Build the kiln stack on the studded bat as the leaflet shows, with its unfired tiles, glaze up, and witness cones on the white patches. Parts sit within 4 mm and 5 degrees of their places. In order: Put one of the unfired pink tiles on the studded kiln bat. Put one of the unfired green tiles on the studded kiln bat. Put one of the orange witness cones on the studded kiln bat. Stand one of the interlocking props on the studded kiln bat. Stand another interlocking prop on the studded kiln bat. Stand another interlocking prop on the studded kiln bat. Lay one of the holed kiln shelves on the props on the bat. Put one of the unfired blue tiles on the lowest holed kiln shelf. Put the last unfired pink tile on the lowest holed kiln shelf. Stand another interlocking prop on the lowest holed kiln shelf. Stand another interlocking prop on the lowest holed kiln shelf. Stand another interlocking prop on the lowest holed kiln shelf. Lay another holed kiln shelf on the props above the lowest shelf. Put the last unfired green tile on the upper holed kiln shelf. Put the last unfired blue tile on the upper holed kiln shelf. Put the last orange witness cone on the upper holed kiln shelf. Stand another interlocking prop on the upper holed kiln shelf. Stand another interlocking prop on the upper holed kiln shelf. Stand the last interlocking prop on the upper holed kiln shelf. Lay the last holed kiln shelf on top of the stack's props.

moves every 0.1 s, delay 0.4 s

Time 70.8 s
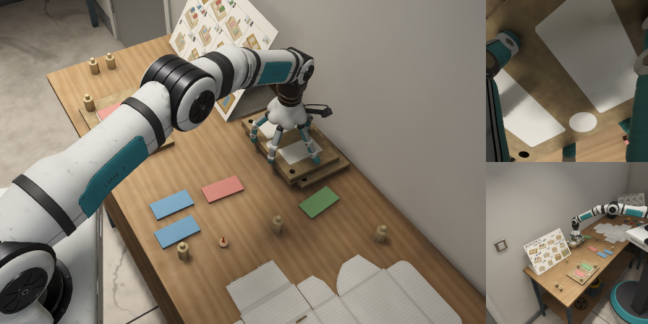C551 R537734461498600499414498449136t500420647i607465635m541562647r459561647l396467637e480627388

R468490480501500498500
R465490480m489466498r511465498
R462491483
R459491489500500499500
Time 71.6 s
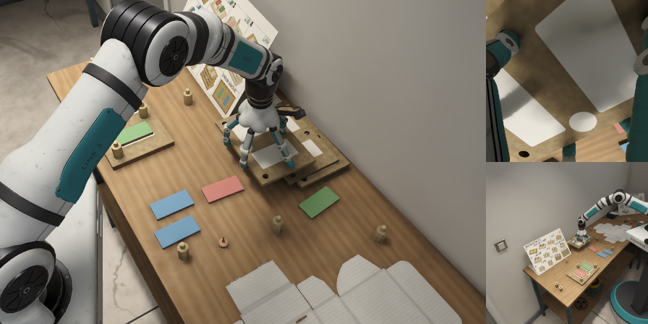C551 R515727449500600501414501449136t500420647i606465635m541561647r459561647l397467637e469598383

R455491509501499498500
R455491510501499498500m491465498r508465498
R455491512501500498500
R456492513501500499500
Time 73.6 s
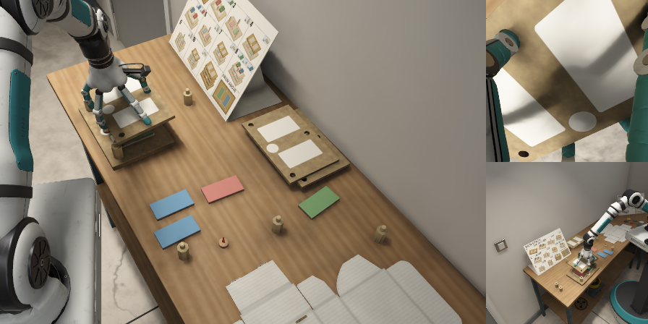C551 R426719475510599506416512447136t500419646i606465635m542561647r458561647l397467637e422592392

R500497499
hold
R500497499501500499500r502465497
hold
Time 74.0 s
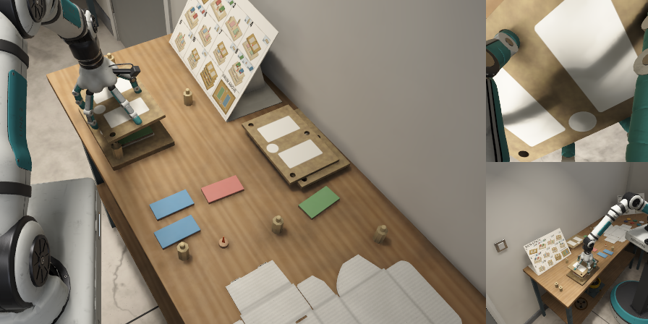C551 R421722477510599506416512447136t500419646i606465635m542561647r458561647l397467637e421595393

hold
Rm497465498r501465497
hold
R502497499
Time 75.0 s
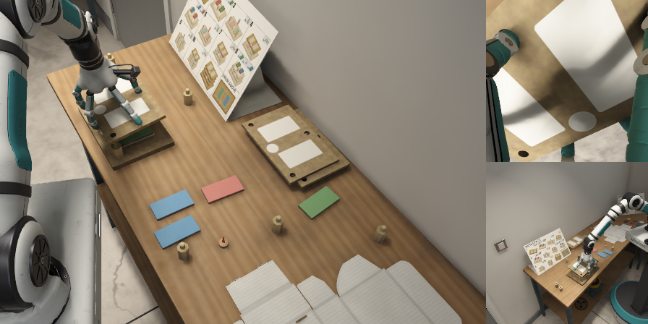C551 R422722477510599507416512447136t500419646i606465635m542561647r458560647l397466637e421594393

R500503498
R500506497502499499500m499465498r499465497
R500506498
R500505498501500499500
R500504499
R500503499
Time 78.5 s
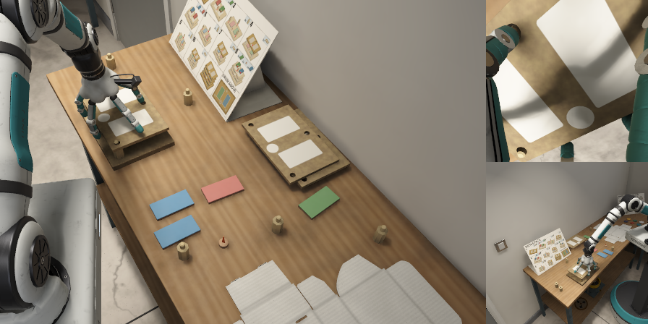C551 R422729476511599508417514447147t500416646i608464633m546565647r453565647l394465636e420598395

Ri504499496l497499497
Rl497499497
R500500498l497499497
Rl496499496
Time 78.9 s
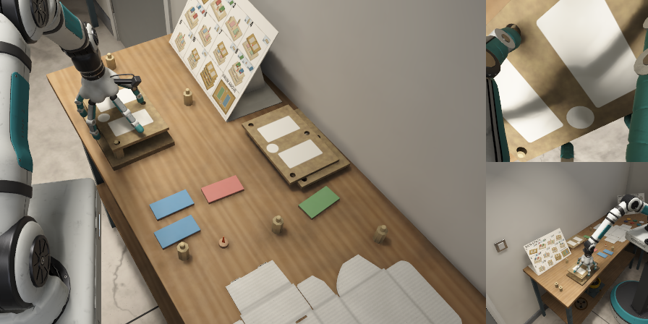C551 R422729476511599508417514447146t500419646i609465632m548566646r453565647l391464632e420598395

R500497499
R500495499
hold
Rl497499497
hold
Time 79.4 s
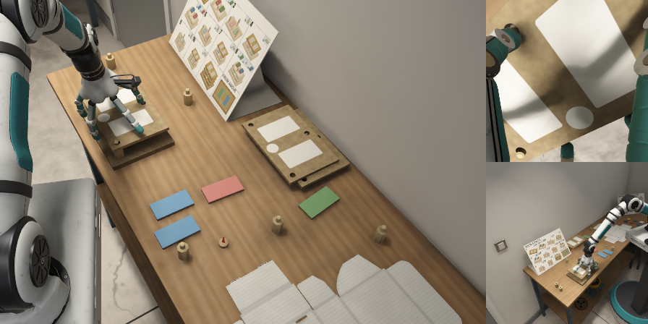C551 R422729476511599508417514447147t500418646i609465633m548566646r453565647l390464631e420598395

hold
R501489498501503500500
R502480496501508501500t500502500m499498500l499500499
R507477489502520502500t500506500m496495500r502497499
R513482482503533503500t500509500m495493500r504494499
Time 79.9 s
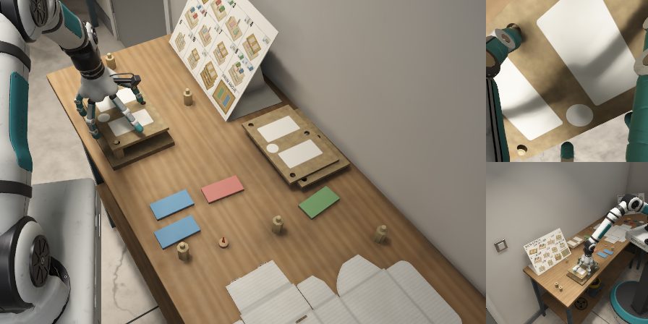C551 R421728476511599508417514447146t500419646i609465633m548566646r453565647l389464630e420597395

R517488477503540504500t500510500m494492500r506492499
R518493476503543505500t500508500m493491500r506491500
R518496476504544504500t500506500m493491500r506491500
R516497477504544504500t500505500m493490500r506491500
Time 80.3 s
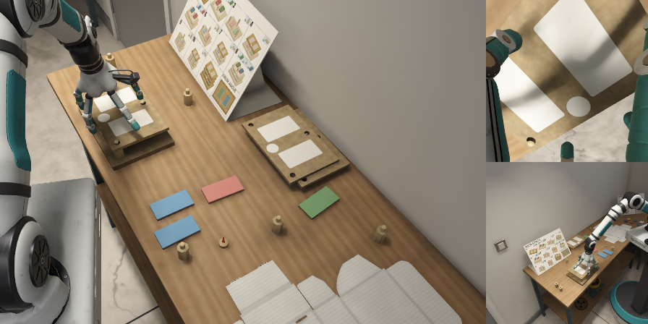C551 R423721473511599508407513466140t500422646i609465633m546563646r454564647l389464631e422590390

R515499478503544504500t500505500m493490500r507491500
R515500479502545504500t500507500m493490500r507491500
R515500480502545504500t500508500m493491500r507490500
R514500480503544504500t500508500m493491500r507490500
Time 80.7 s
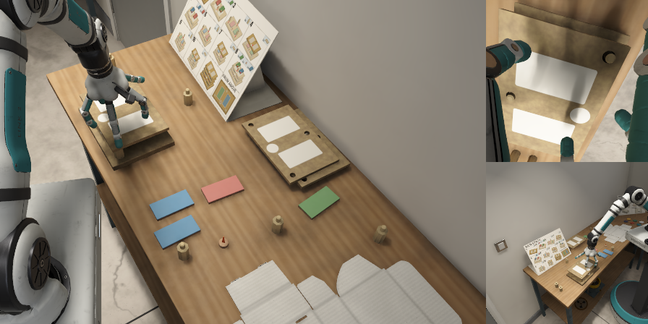C551 R431718463509599507404507528116t500432646i609465633m538552646r461553646l390464632e426584385

R513500480503544503500t500508500m497496500r506491500
R514500481502545503500t500509500m497496500r503496500
R514501481502545503500t500510500m498497500r502497500
R513501481502544503500t500507500m500499500r500500501
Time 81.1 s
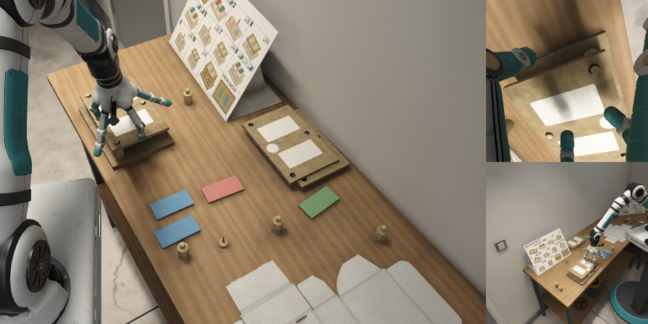C551 R437719455507600506442500581092t500441646i609465633m530541646r469542646l390464632e430580382

R513502481502544503500t500507499i503499498m495493499r506492499l499499499
R513502481502544503500t500501500i504499496m500499500r501499500l498499497
R513501481501544503500t500503500m500499500
R513501481501545503500i502499498l497499497
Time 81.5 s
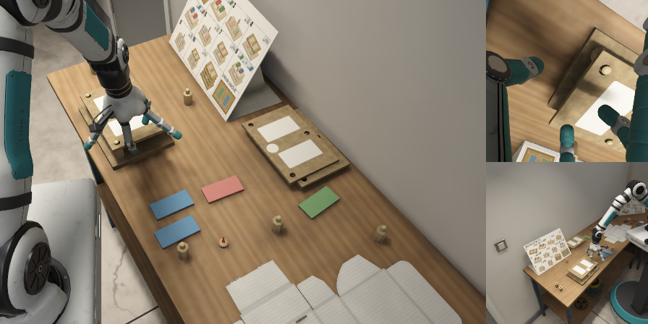C551 R443719447506600505504495600076t500452647i609465633m526536646r474536646l390464632e433578379

R514502481501545502500r499501500l498499498
R514503481501544502500
R514502480501544502500l496499496
R514502480501545502500
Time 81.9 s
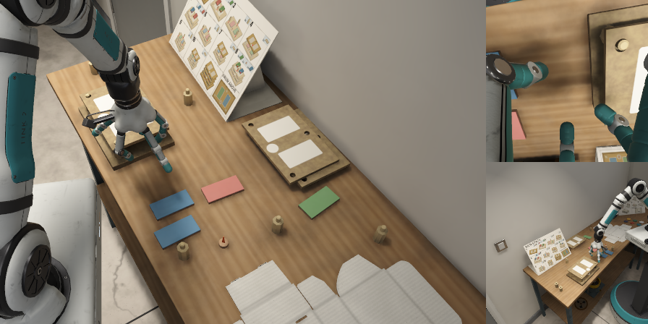C551 R449720440504600503564494577070t500456646i612464630m525534646r475534646l391464632e436576376

R514503479500545502500
R515504478500544502500
R515505477500544501500l497499497
R516506477500544501500
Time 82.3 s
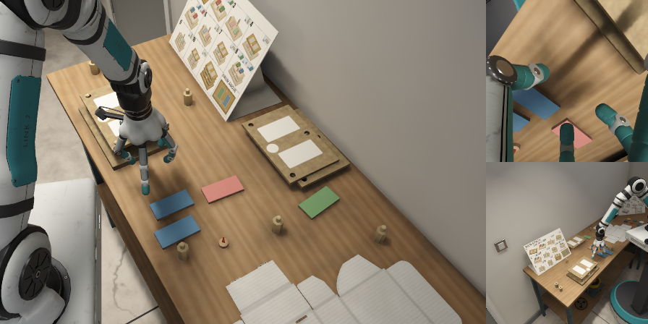C551 R455721432503600502598496521069t500457646i613463629m525534646r475535646l390464632e440574373

R517508476500544501500
R516510477500541501500
R512511482500532501500
R507511489500521500500
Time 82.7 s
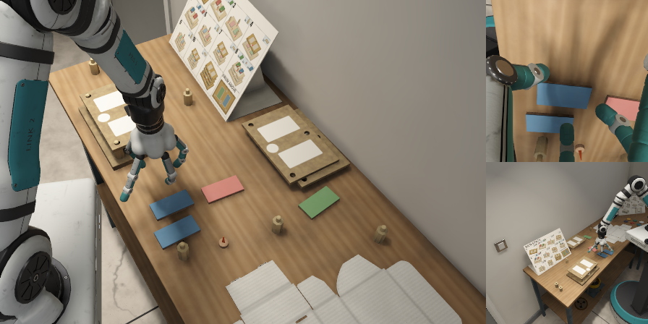C551 R461724423502600501590499457069t500457646i613463629m525534646r475535646l389464631e444574371

R503507494499511500500
hold
hold
hold
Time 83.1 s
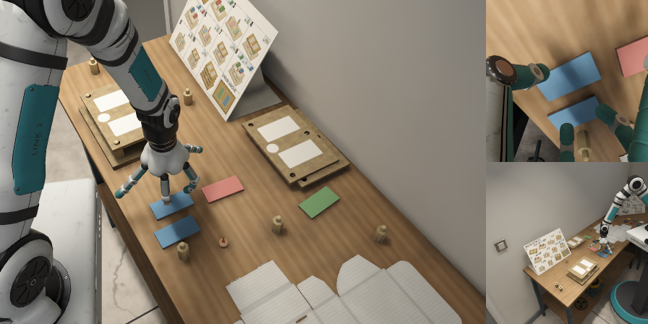C551 R467728415500600501556501417069t500457646i613463629m525534646r475535646l388464630e449575371

hold
hold
R499500499
hold
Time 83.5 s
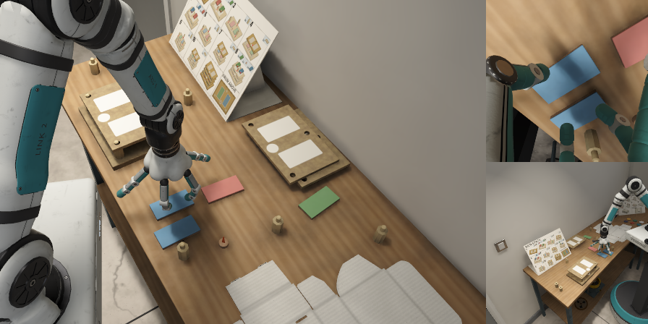C551 R468730414500600500551500414069t500457646i613463629m525534646r475535646l388464630e450576372

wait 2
R499512499501500500500
R498526498501501500500
R498530498
R498526499t500501500m499500500r501499500l499500499
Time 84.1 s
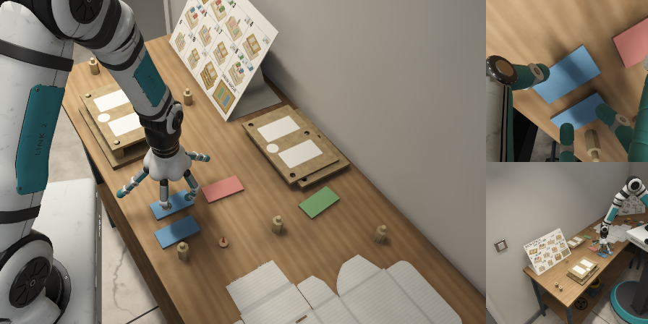C551 R468730414500600500551500414069t500457646i613463629m525534646r475535646l388464630e449576372

R498518498t500504500m497497500r503496500
R499511498t500508500m495494500r505493500
R499505499t500510500m494491500r506491500l498499498
Rt500511500m493491500r506491500
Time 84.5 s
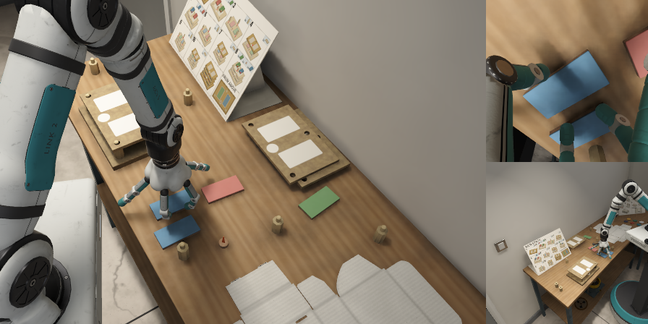C551 R467741414500600500550500413069t500457646i613463629m525534646r475535646l389464631e452583379

Rt500501500m499499500r501498500l498499498
Rt500504497i496501503m498497498r503496498l501500501
R500500499t500509495i494502505m496494496r505493496l505502504
R500491499i494502505l507502506
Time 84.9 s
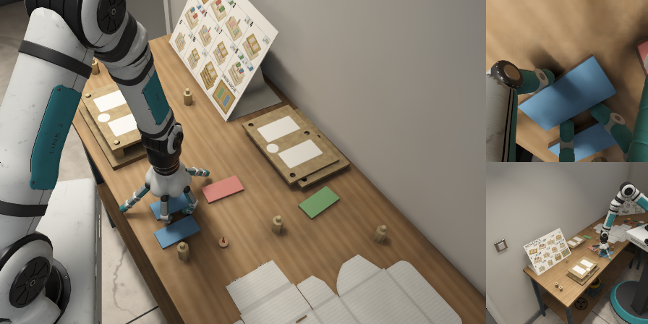C551 R467744413500600500550500413054t500466647i613463629m521528647r479529647l389464631e453585381

R499479501t500510496i494502505m496493497r505492497l506502505
R494464508t500510497i494502505r504492498l506502505
R488454517i494502504m497493498l506502505
R481455530i494502504r503492498
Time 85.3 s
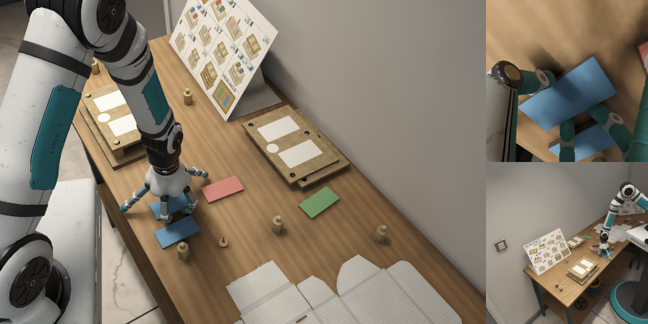C551 R467743413500600500550500413052t500466646i608465633m519528645r481528646l393465634e453585380

R475464541500499500500i494502504
R470475549i493502504r503492497
R468483553500499500500i493502504
R468489554i494502504m498493498
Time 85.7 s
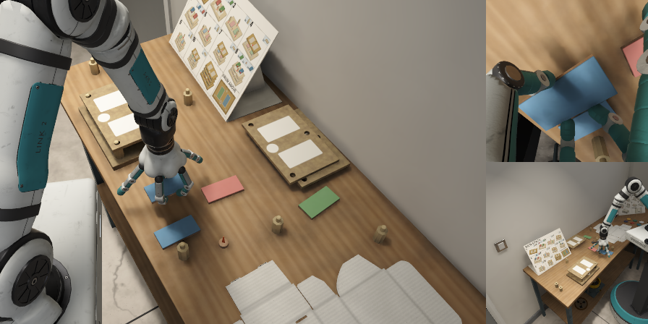C551 R462726421500600501550501413051t500466646i600467639m519528646r481528646l399467639e445575373

R468493554i494502503
R468496553500499501500
R467498554501498501500i499501500r502492497
R467498554i499500500m498492498
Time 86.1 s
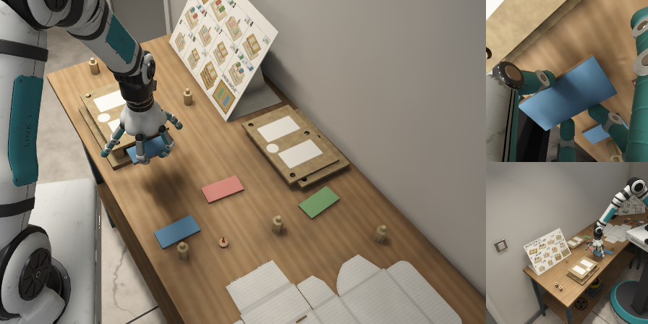C551 R449718443501600500551500414051t500466646i593469643m519528646r481527646l400467640e437578378

R467498554501499500500
R469498552
R471498549
R477498538
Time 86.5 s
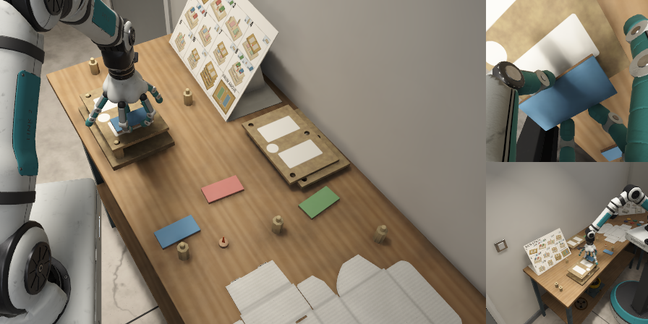C551 R435718467500600500553500415051t500466646i589471645m520527646r481527646l400467640e430588389

R484498525
R493498511
R498498503
hold
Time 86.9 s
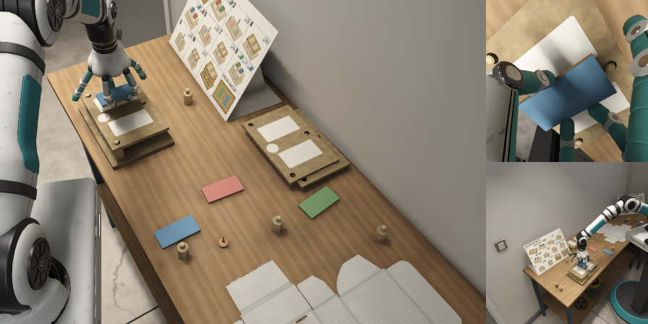C551 R423717487500600500553500415051t500466646i588471645m520527646r481527646l400467640e425603398

hold
Rt500511496m499492498r501492498
hold
hold
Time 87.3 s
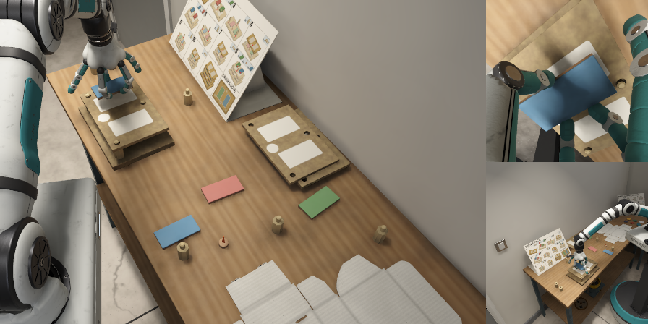C551 R421717490500600501553500415051t500466646i588471645m520527646r481527646l400467640e424606400

R501498499
hold
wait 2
R500508498
R500517497499499500500
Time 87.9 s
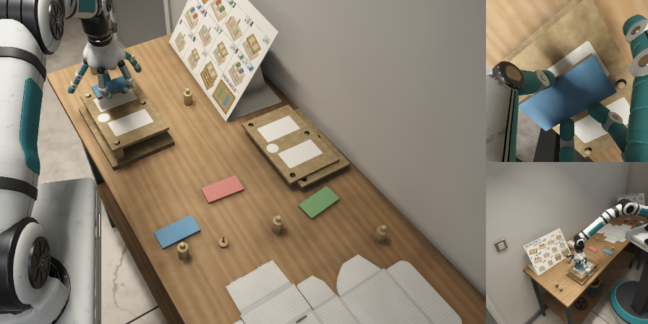C551 R421717491500600501553501415051t500466646i588471645m520527646r480527646l400467640e424606399

R500521497r500491498
R500518498t500508497m499494498r501493498
R500513498t500503499m500498499r500498499
R500508498t500499500m501500500r500501500
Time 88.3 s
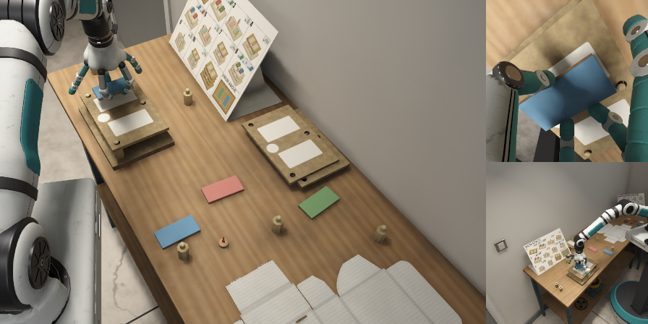C551 R421721490500600500554500416051t500466646i588471645m520527646r480527646l400467640e424608400

Rm501501500
Rt500499500r499501500
Rt500499500m501501500
Rt500497500m502502500r497503500
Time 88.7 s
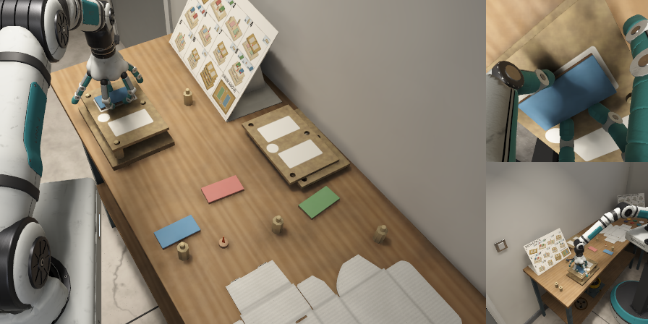C551 R421727490500600500554500416053t500465646i588471645m520528646r480528646l400467640e424612402

Rt500494500i508498496m504505500r496505500l496499497
Rt500493500i513496492m505506500r495505500l493498495
Rt500494501i513496492m504506501r496505501l490497492
Rt500496501i513496492m503504501r496504501l493498494
Rt500499500i514496490m501501500r499501500l493498494
R501498498t500502500i509497493m499499500r500499500
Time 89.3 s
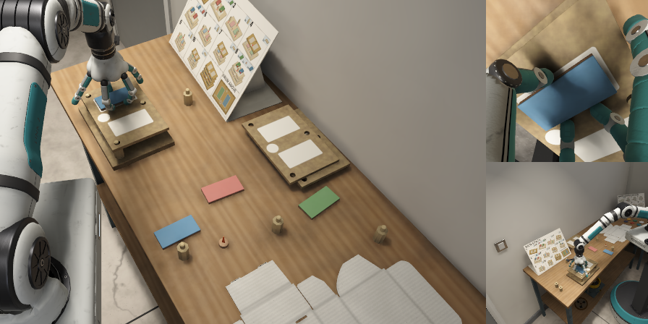C551 R421727490500600500554500416061t500461646i592470643m522531646r478531646l399467639e424612402

R502490498t500501500m499499500r501499500
R506480494t500500501i502499498m500501500r500500501
R518477484500501500500t500498500r499501500
R532481472
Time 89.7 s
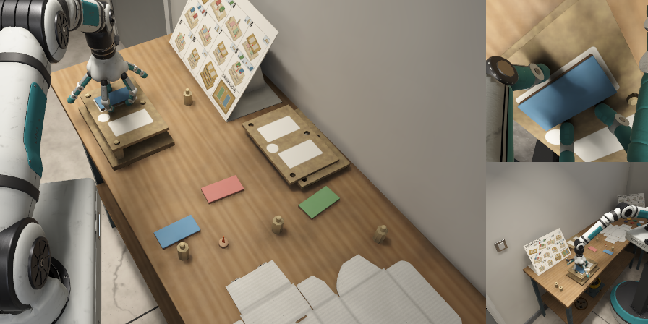C551 R421727490500600500554500416068t500458646i609465632m525534646r475534646l389464631e424612402

R544488463500502500500i501500499
R550495458r500501500
R552500456500502500500
R552502456500502500500
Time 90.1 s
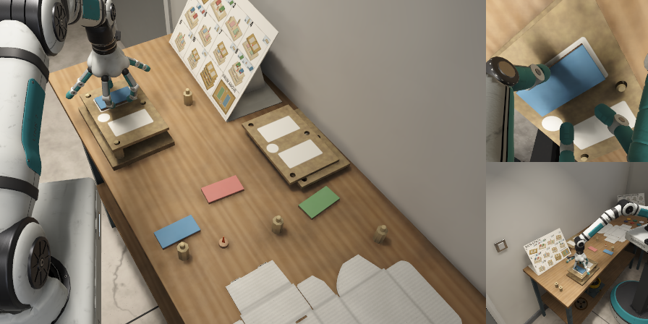C551 R426720486500600500553500415068t500458647i612463630m525534646r475534647l387464630e427601397

R552503456500502500500
R552504456499502500500
R552505456499502500500
R551506457500502499500
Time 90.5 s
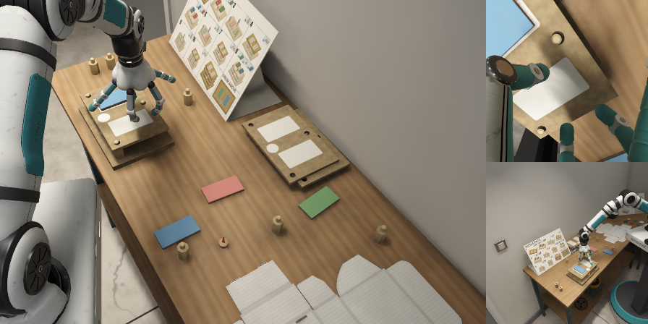C551 R447719468500600500551501414070t500457646i613463629m525535646r475535646l387464630e438589389

R551506457500502499500
R551507457
R549511458499502500500
R544513461
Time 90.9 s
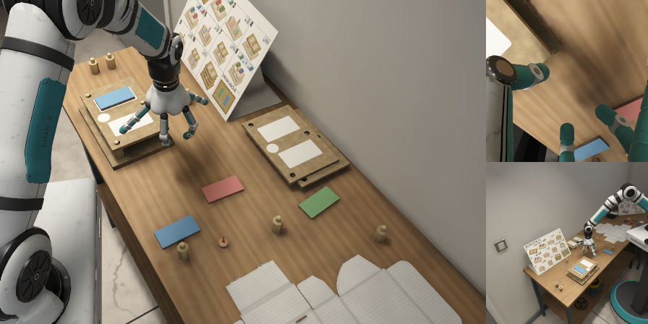C551 R470721450499600500548501412070t500457646i613463629m525535646r475535646l387464630e449584381

R532515472500501499500
R519514482
R507509492
hold
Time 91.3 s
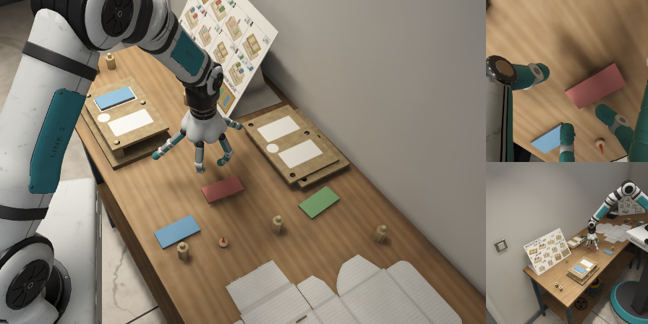C551 R491725432499600500546500411070t500457646i613463629m525535646r475535646l387464630e461584375

hold
hold
hold
hold
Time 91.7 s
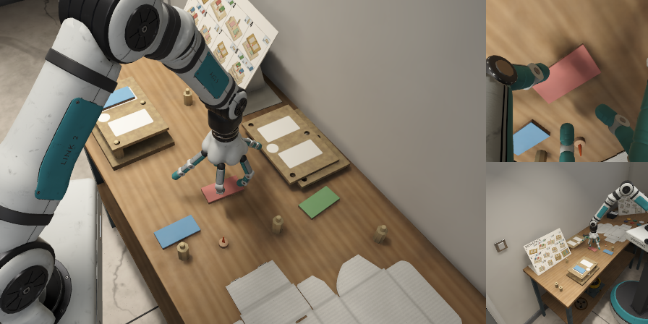C551 R499730426500600500546500411070t500457646i613463629m525535646r475535646l387464630e465586375

hold
R498499499
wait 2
R500501499
R499512498500501500500
R498523498
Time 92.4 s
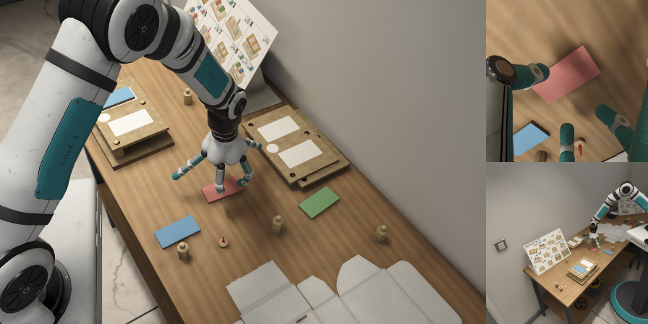C551 R498730426500600500546500411070t500457646i613463629m525535646r475535646l387464630e464586375

R498527498
R498525499t500501500m500499500r501499500
R498518499t500505500m498496500r503496500
R498511499t500508500m496494500r505493500
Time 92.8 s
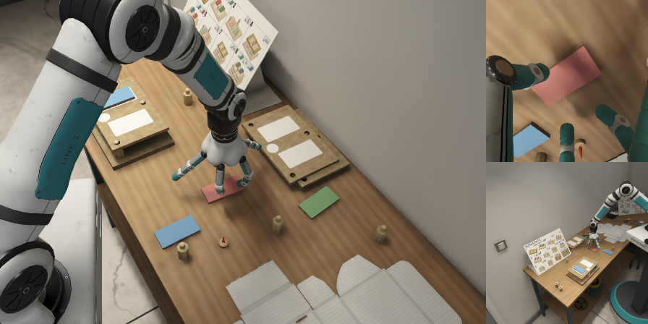C551 R498734426500600500545500411070t500457646i613463629m525535646r475535646l387464630e466589377

R499504498t500510500m494492500r506492500
Rt500511500m493491500r506491500
Rt500503499i499500501m498498499r502498499
Rt500506497i495502505m498497498r503495498l503501502
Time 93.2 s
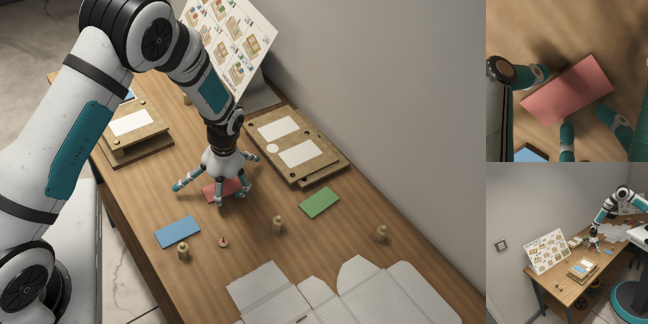C551 R498744426500600500545500411065t500460646i613463629m524533646r476533646l387464630e468595381

R499500499t500510495i494502505m497494496r505493496l506502505
R499491499i494502505l506502505
R497481501t500511496i494502505m496493498r505492497l506502505
R487469507i494502505l506502505
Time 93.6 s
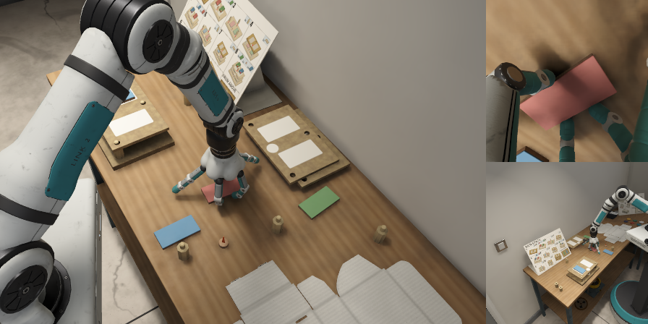C551 R498744426500600500545500411053t500465647i613463629m520528647r480528647l388464630e468595381

R475463515500499500500i494502505r503491497l506502505
R463465524500498500500i494502504l506502504
R455472529500498500500i495502503l506502504
R452479531500498500500
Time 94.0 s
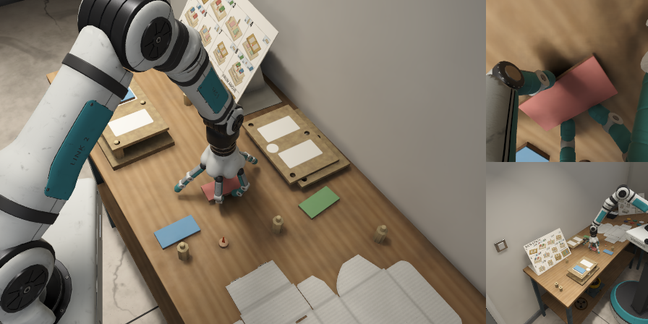C551 R497739427500600500545500411051t500466646i606466635m519528646r481528646l395466636e465590379

R451483532500497500500i495501503m498492497l504501502
R449487533500497501500i495502503
R449489534501497501500l503501502
R449491533l504501502
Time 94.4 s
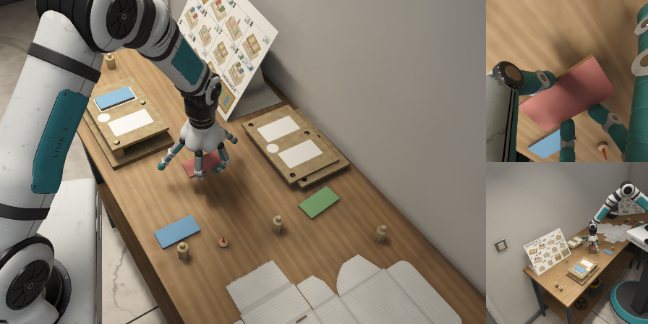C551 R481726438500600500547500412051t500466646i598468641m519528646r481528646l402468641e452584379

R449491532500498500500i498500501m498493498
R450491532500498500500i498500501l502500501
R454491530500498501500r503491498l502500500
R465493522
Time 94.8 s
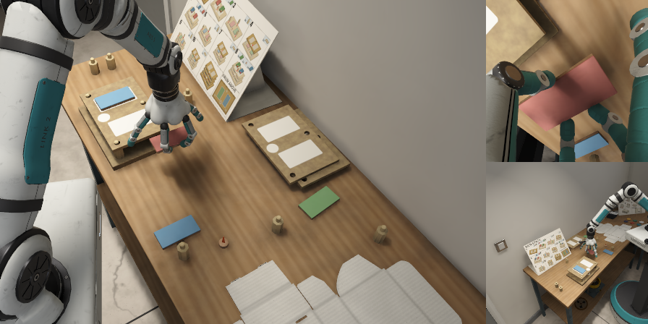C551 R459721452500600500551500414051t500466646i593470644m519527646r481527646l405469643e441585384

R477495514501499500500
R489497506m498492498l501501501
hold
R500499499
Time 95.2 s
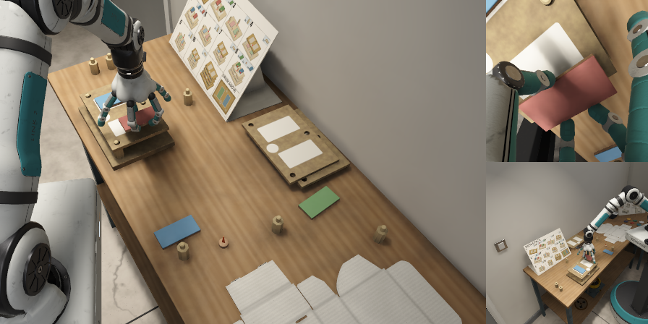C551 R439718465500600499553499415051t500466646i592470644m519527646r481527646l409470644e432589389

R500499499500500501500
R500499499
hold
Rr502491496
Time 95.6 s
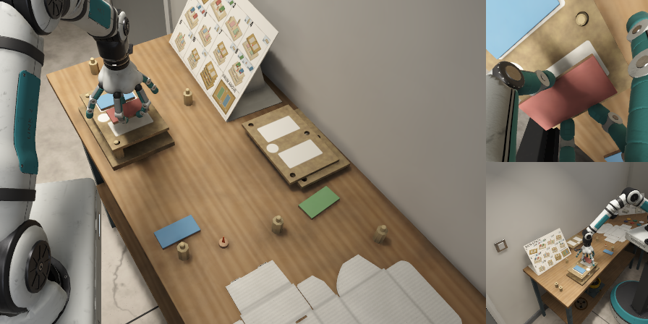C551 R435717468500600500553500415051t500466646i592470644m520527646r481527647l410471645e430589389

hold
hold
R501499499
hold
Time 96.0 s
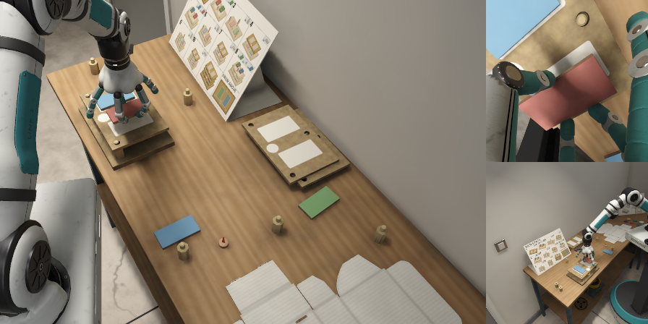C551 R435717468500600500553500415051t500466646i592470644m520527646r481527647l411471645e430589389

hold
hold
R500507498m499492497r501491497
R500516498500500499500
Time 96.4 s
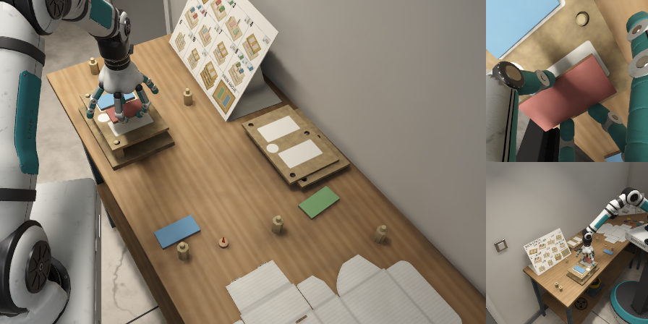C551 R435717468500600500553500416051t500466646i592470644m519527646r481527646l411471645e431589389

R500520498
R499518499t500508497m499494498r501493498
R500513498501500500500t500503499m500498499r501498499
R500508498t500499500m500501500r500501500
